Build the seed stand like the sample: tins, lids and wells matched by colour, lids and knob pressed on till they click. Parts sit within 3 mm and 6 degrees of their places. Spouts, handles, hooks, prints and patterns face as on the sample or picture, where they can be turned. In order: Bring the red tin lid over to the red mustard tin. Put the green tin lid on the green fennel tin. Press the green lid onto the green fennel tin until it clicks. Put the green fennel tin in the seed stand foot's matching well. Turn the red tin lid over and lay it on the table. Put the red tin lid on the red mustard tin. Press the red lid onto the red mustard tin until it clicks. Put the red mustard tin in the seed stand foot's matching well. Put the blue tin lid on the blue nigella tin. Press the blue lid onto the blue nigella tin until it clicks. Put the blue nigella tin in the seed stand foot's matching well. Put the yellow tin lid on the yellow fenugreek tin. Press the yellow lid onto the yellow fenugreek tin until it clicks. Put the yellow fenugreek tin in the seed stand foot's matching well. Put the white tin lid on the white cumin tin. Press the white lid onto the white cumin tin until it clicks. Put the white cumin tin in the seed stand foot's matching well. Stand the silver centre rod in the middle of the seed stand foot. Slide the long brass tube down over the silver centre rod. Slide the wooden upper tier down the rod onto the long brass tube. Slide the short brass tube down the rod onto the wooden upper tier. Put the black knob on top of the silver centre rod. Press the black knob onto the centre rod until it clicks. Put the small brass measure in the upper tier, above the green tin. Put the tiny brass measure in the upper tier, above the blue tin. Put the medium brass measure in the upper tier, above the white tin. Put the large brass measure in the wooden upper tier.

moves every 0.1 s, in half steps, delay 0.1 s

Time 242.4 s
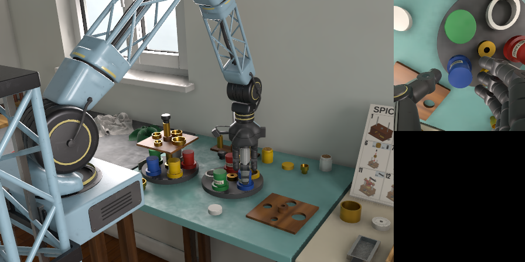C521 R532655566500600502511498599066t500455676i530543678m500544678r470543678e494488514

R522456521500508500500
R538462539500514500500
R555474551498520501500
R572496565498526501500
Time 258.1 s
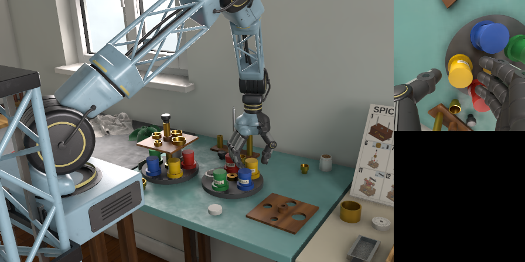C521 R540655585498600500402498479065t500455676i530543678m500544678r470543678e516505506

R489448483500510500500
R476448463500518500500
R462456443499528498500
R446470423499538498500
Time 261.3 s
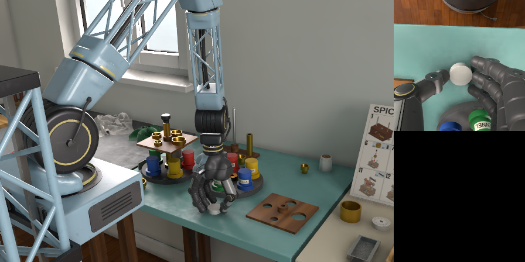C521 R506668537500600500420500561039t500470675i530528678m500533678r470528677e494487513

R531428519
R556420532
R577424546t500505499
R594438558
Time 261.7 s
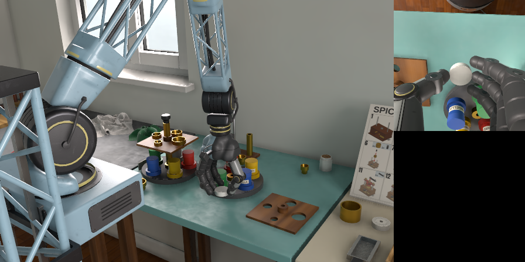C521 R514653542501600500420500561039t500470675i530526677m500533679r470527678e493479501

R602452562
R606464566
R609474567
R609482567
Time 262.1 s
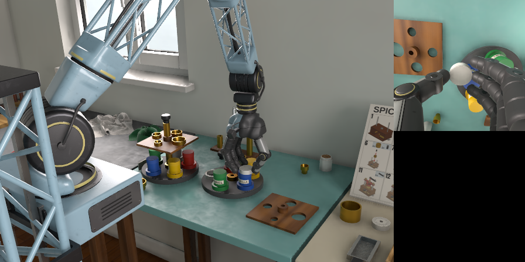C521 R535644555500600500420500561039t500471675i530526677m500533679r470527678e500481495

R609490567
R610496568
R610502568
R610506568
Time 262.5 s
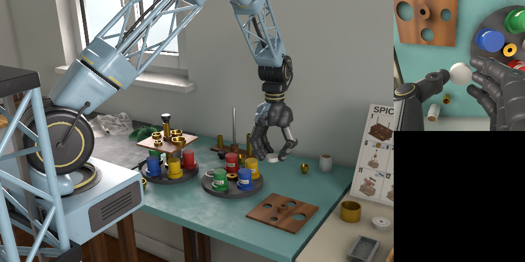C521 R558642569499600499420500561039t500471675i530526677m500533679r470527678e510492498

R610510568
R609514570
R606520566
R600522561
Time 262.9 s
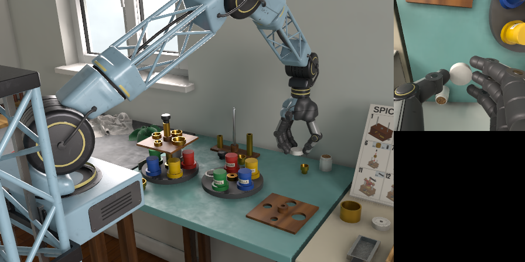C521 R581644583499600499420499561039t500471675i530526677m500533679r470527678e520510505

R590524556
R581524551
R572526545
R562526540
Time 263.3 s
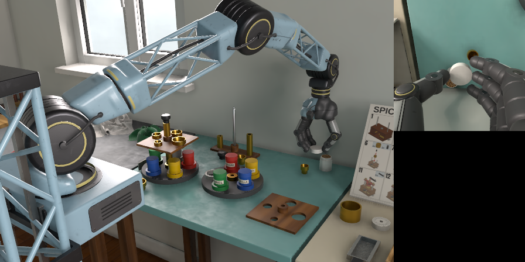C521 R599648594499600499420499561039t500471675i530526677m500533679r470527678e526532515

R546526530
R529524518
R513514510
hold
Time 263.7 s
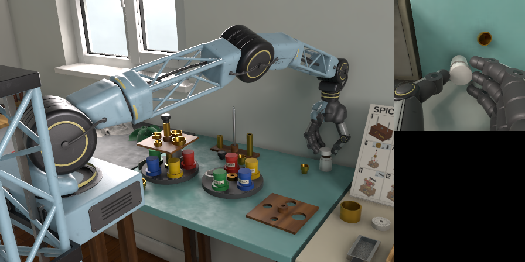C521 R608653599499600500420500561039t500471675i530526677m500533679r470527678e528552522

hold
hold
R502504499m500492498
R503506500
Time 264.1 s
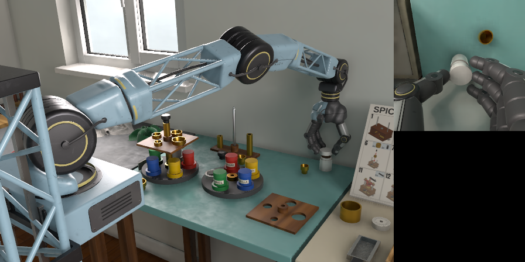C521 R608653599500600500420500560039t500471675i530526677m500533679r470527678e527552522

R503510500
R500512500
R500516500
R500516500
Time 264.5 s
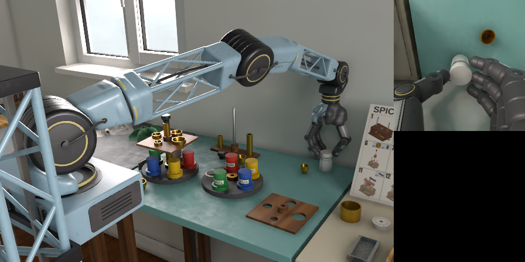C521 R608656599500600500420500560038t500471675i530526677m500533679r470527678e528554523

R500512500
hold
hold
hold
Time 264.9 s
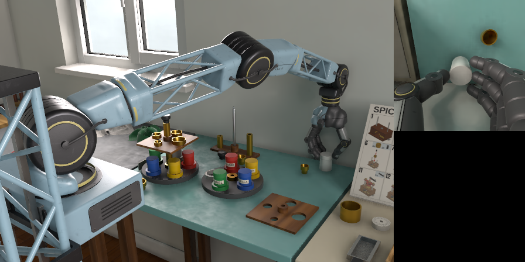C521 R608657599500600500420500560038t500470675i530526677m500532678r470527678e528555523

Rt500503500m500494499
R500502500t500501500m500498500
R500500500t500499500m500501500
Ri500501500r500501500
R500498500i500502500m500501500r500502500
R500496500t500499500m500501500
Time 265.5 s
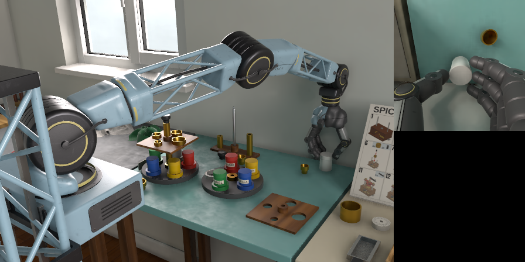C521 R608657599500600500420500560041t500469676i530526677m500534679r470527678e528555523

R500486500t500497500i500504500m500503500r500504500
R498476501t500493499i500507500m500506499r500508500
R487476510t500493500i500507501m500505500
R474484518i500506501m500502500
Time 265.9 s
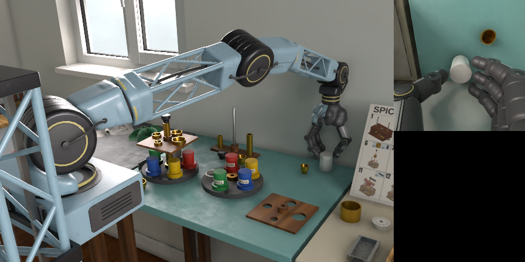C521 R608655599500600500420500561046t500467676i530530677m500536679r470531678e528553523

R464492526m500499500r500503500
R463496527
R472508520
R486516511m500499500
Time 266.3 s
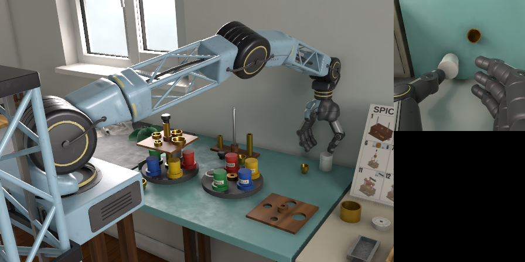C521 R602653604500600500420500560053t500462676i530536678m500538678r470536678e525549524

R498522501m500499500
R500524497
R500532497
R500538497t500498501
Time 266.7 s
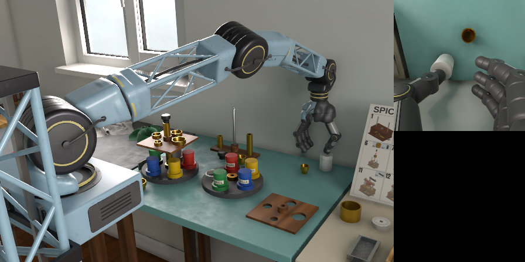C521 R601654605501600500421501561051t500463675i530536678m500537678r470536678e525549526

R499536498t500497502
Rt500496502
R494522502t500495503
R494510502
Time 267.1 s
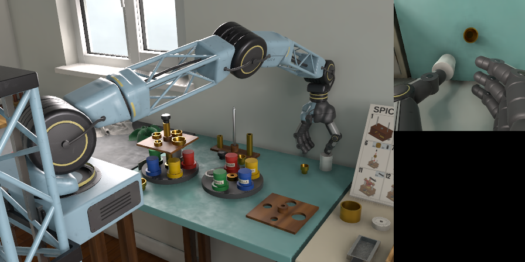C521 R601655605503600499421504561050t500464674i530536678m500537678r470536678e524550526

R497498500503502508500
R502486493502506506500t500497502
R516486485502518503500
R528490478504528502500t500501500
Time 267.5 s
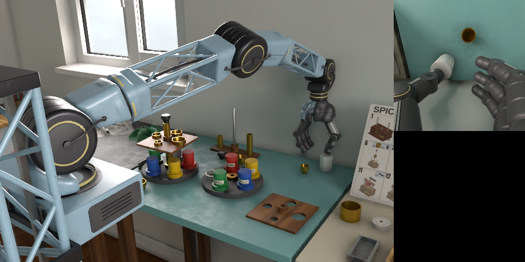C521 R601654605501600499422502562054t500459677i530536678m500537678r470536678e524549526

R533500474501532502500t500502499
R531506475501530502500
R519518485500518500500t500502499
R509528493500508500500
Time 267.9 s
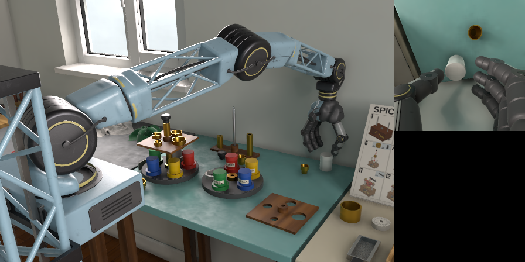C521 R606653600500600500436500577053t500460676i530536678m500537678r470536678e526551524

R500532500
R500528500
R500514500
R500504500
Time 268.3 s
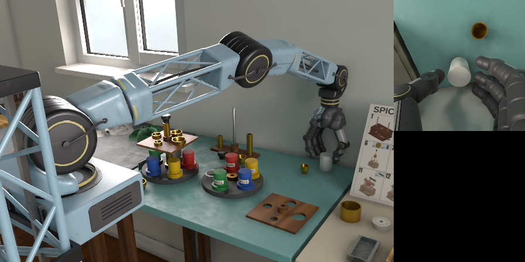C521 R608659599500600500439500579052t500461676i530536678m500537678r470536678e527556524

hold
hold
R500490500500496500500
R500480500500488500500
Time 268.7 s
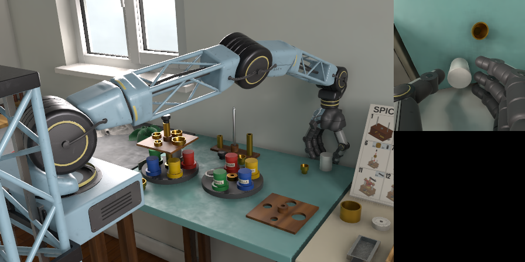C521 R608660599500600500439500579052t500461676i530536678m500537678r470536678e527556524

R500474500500468500500
R500480500500450500500
R500498500500440500500
R498514501500442500500
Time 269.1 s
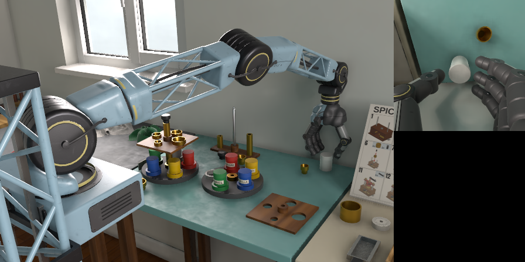C521 R608655599500600500424500565052t500461676i530536678m500537678r470536678e527553523

R500524500500458500500
R501524502500478500500
R502514499
hold
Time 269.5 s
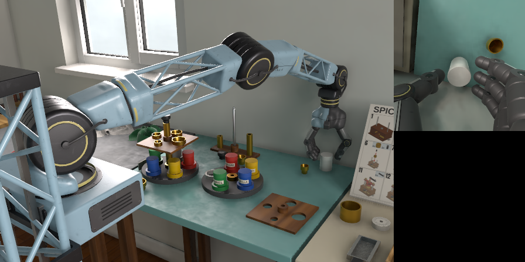C521 R608659600500600500408500539052t500461676i530536678m500537678r470536678e528556523

R499500498500500500500
R500500500
hold
hold
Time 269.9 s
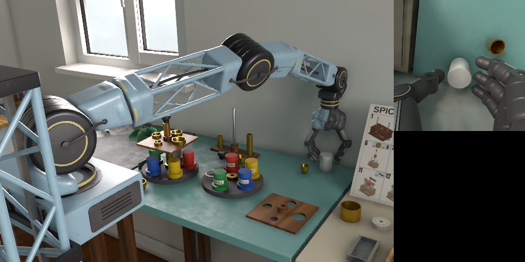C521 R608660600500600500407500538052t500461676i530536678m500537678r470536678e528557523

R500490500500504500500
R500480500500510500500
R500476500500526500500
R500480500500540500500
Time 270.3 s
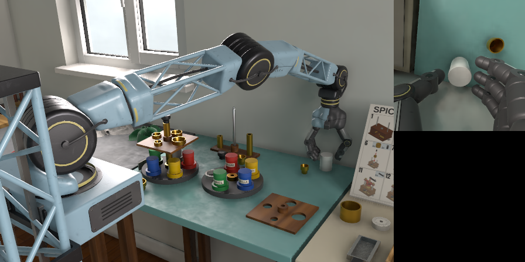C521 R608658600500600500409500541052t500461676i530536678m500537678r470536678e528556523

R501494502500548500500
R500510500500548500500
R500522500500536500500
R500522500500520500500
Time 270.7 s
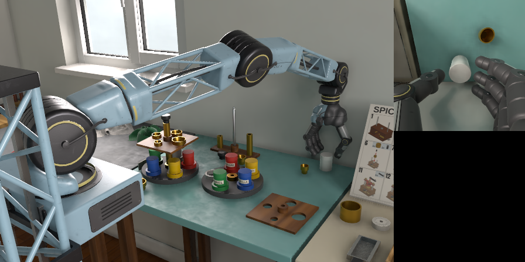C521 R608657600500600500426500567052t500461676i530536678m500537678r470536678e527555524

R500514500500508500500
hold
hold
hold
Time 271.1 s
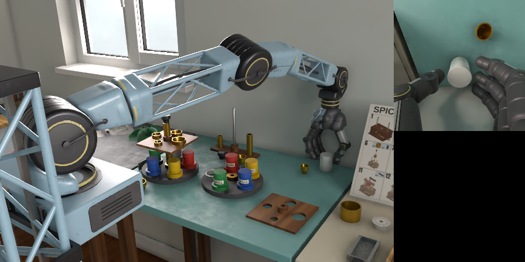C521 R608660600500600500432500574052t500461676i530536678m500537678r470536678e527557524

R500490500500494500500
R500480500500486500500
R500474500500468500500
R499480498500450500500
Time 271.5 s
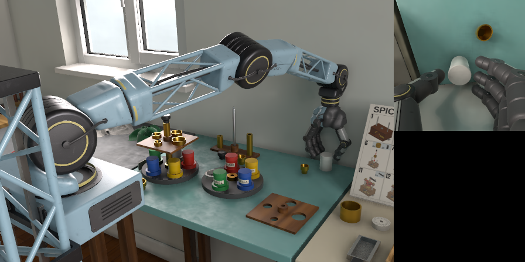C521 R608657600500600500427500569052t500461676i530536678m500537678r470536678e527556524

R500496500500442500500
R500512500500442500500
R500524500500458500500
R500522500501478502500
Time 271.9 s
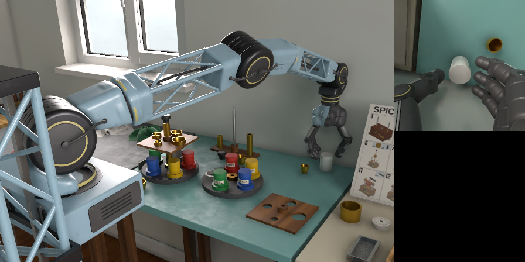C521 R608657600500600500406500535052t500461676i530536678m500537678r470536678e528555523

R500514500502492499500
hold
R499500498500500500500
hold
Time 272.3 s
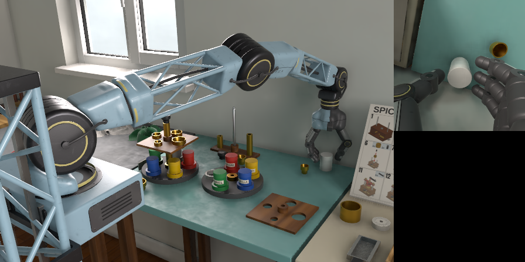C521 R608660600501600500404500529052t500461676i530536678m500537678r470536678e528557523

hold
R500490500500504500500
R500480500500512500500
R500474500500532500500
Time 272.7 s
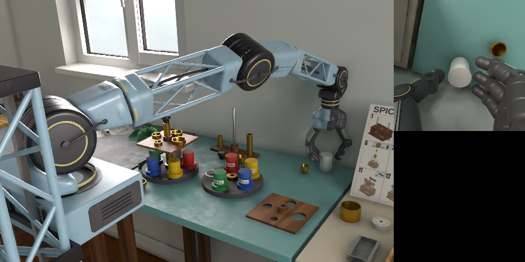C521 R608659600500600500405500531052t500461676i530536678m500537678r470536678e528556523

R500478500500550500500
R500494500500560500500
R500512500500558500500
R498524501498542501500
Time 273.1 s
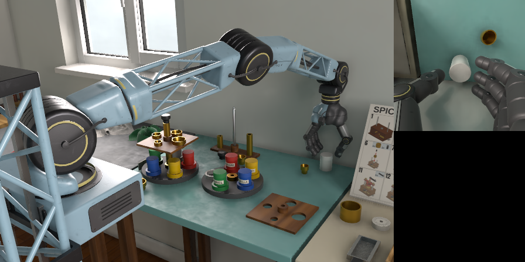C521 R608656599500600500422500562052t500461676i530536678m500537678r470536678e527553523

R498524501500522500500
R499514498500508500500
R500504497
R500498500500500500500
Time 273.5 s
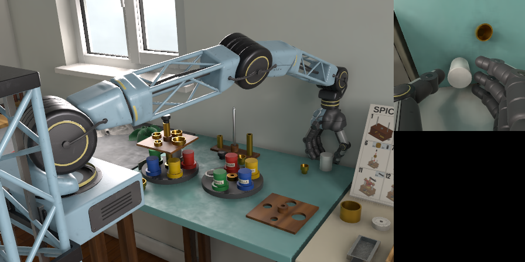C521 R608660599500600500432500573052t500461676i530536678m500537678r470536678e527556524

hold
Rt500502500i500498500m500498500r500499500
R500500500t500505500i500495500m500494500r500495500
R500502500t500509500i500492500m500491500r500492500
Rt500505500i500495500m500495500r500490500
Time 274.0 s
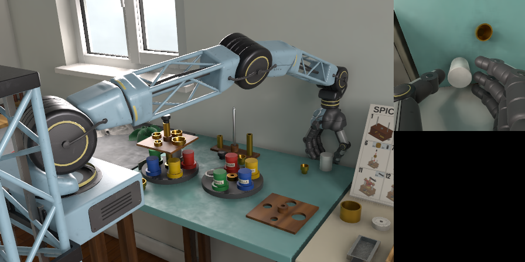C521 R608660599500600500432500573049t500463676i530535678m500535678r470535678e527556524

R500500500t500505500i500495500m500495500r500496500
Rt500499500i500496500m500499500r500496500
R498498501t500513496i500494499m500492498r500496499
R495492504500498500500t500525491i500489497m500486496r500490497
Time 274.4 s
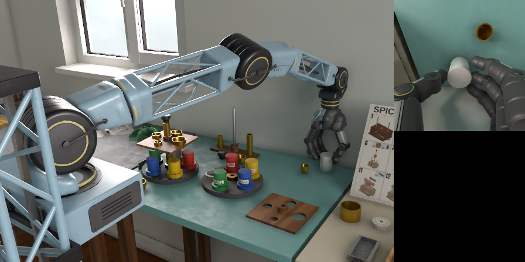C521 R608660600500600500432500573040t500467676i530528678m500531679r470528678e527557524

R489486509500492500500t500532487i500487495m500482494r500487495
R474480518500482500500t500524491i500491497r500491497
R456480528500472500500t500514495i500496499m500479495r500496499
R432484533500456500500t500508498i500501501m500480496r500502502
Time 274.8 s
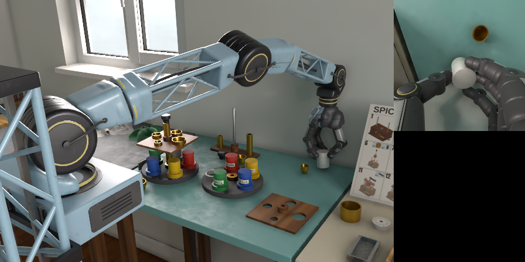C521 R606658601500600500428500569036t500478673i530517674m500538679r470516674e526553525

R414488533501442502500t500506499i500502501r500504502e489436493
R397490521501432502500t500505499i500503501m500481496r500504502
R390492506501428502500t500504499i500504501m500483496r500504501
R390494487500428503500t500502499i500504501m500485497r500504501
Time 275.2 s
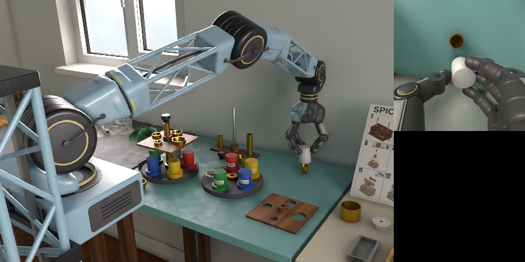C521 R589655608500600500407500537037t500476674i530518675m500536679r470519676e523540524

R400496474500434503500t500502500m500487497r500504501
R420500467500446503500t500502500i500503501
R439504464500460503500t500505499i500501501m500485497
R460508473498474504500t500507498r500499500
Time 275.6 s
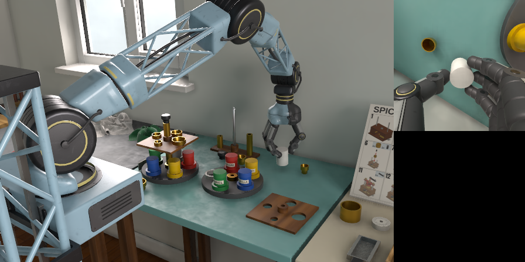C521 R568655603499600500400499491038t500472676i530522676m500533679r470523677e521525518

R479508483500486503500i500499500m500486497
R492506493500494503500m500488497r500499500
hold
Rt500506498i500501500m500489497r500501500
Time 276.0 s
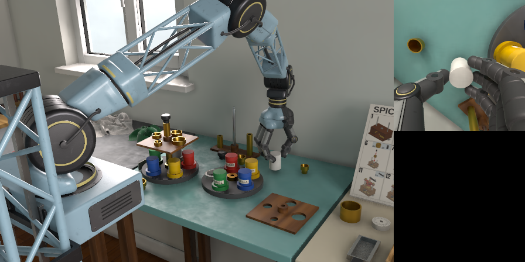C521 R563656599498600500403498478038t500471676i530522677m500533679r470522677e522521515

Rt500505498
Rt500504499m500490498
R502502499t500505499m500488497
R502504499t500508498i500499500m500487497r500499500
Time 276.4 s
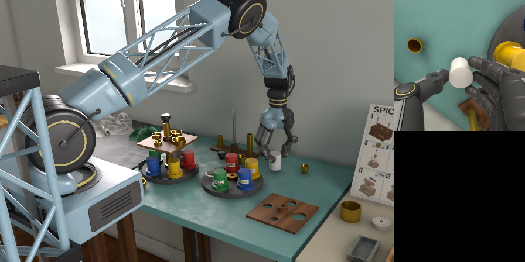C521 R563656600498600500403498478038t500471676i530523677m500532679r470523677e522522515

R502508499t500509498i500498500
R500512500
R500514500
R500512500t500507498i500501500m500489497
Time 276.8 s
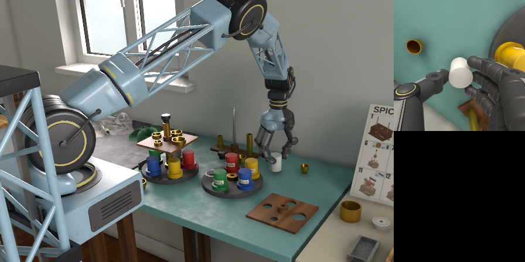C521 R563658599498600499403497478038t500471676i530522677m500532679r470522677e522523515

R500506500t500506498r500501500
Rt500505499m500490498
Rt500504499r500502501
Rt500505499
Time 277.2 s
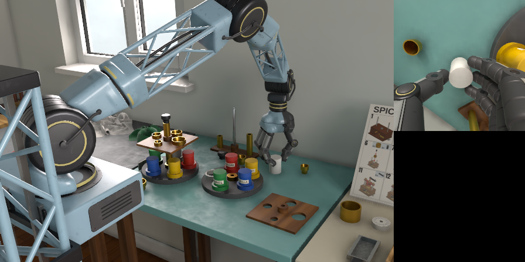C521 R563660599497600499403497478038t500471676i530522677m500532679r470522677e522524515

R500500500t500504499m500491498r500501500
Rt500502499m500497499r500499499
R500502500t500500499m500501500r500499499
Rt500499500i500501500r500501500
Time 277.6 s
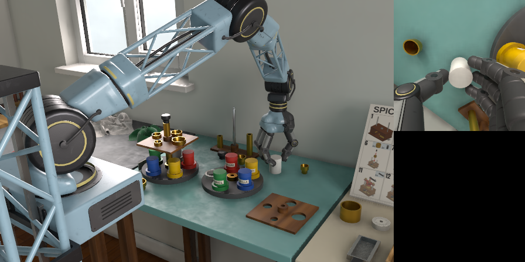C521 R563660599498600499403497478040t500470676i530523677m500533679r470523677e522524515

Ri500502500m500501500
Rt500499500m500501500r500502500
Rt500497500i500504500m500503500r500504500
Rt500493500i500509501m500506500r500509501
Rt500492500i500511501m500506499r500511501
Rt500494500m500503499
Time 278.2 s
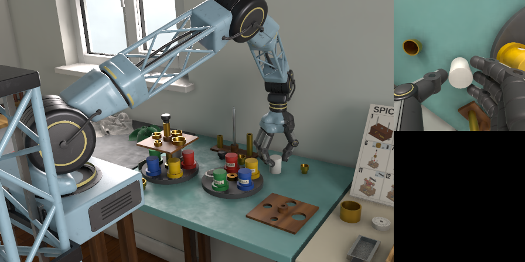C521 R563660599498600499403497478049t500465676i530529678m500537679r470529677e522524515

Ri500506500m500500499
Rt500499500m500498500r500503500
Rm500498500
R500498500m500498500
R500496500
R500486500500506500500
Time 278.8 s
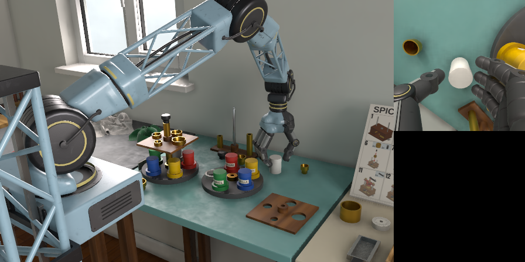C521 R563660599498600499403497478053t500461676i530537678m500538678r470536678e522524515

R499478498500514500500
R499472498500536500500
R499472498500558500500
R500476500500574500500
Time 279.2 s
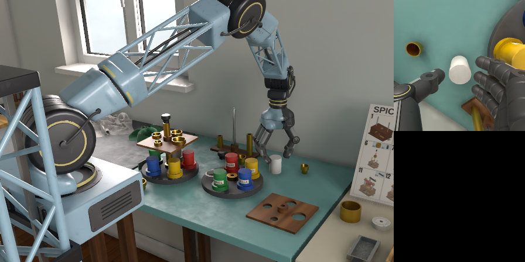C521 R563656599498600500401498490053t500461676i530537678m500537678r470536678e521521515

R500482500499584498500
R500490500499588498500
R500492500499588498500
R499496498499588498500
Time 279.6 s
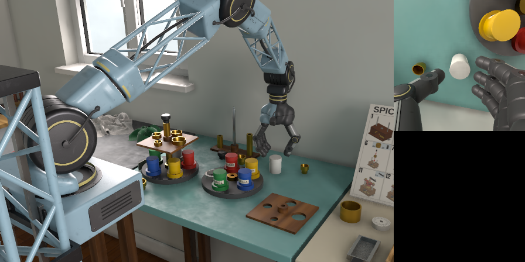C521 R563652599499600501411498546052t500461676i530537678m500537678r470536678e515515519

R499498498499588498500
R497502500499588498500
R499504498500588500500
R500508500498590501500
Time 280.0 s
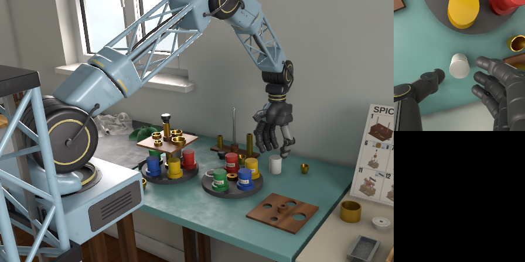C521 R563652599500600501455499590052t500461676i530537678m500537678r470536678e509512524

R500512500498588501500
R498520501497580500500
R499526498499568498500
R499530498499546498500
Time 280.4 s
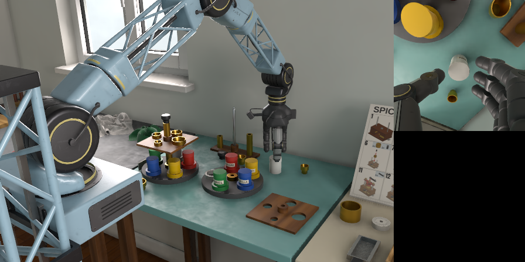C521 R563655599500600500516500599052t500461676i530537678m500537678r470537678e504513531

R500528497500526500500
R500516500
hold
hold
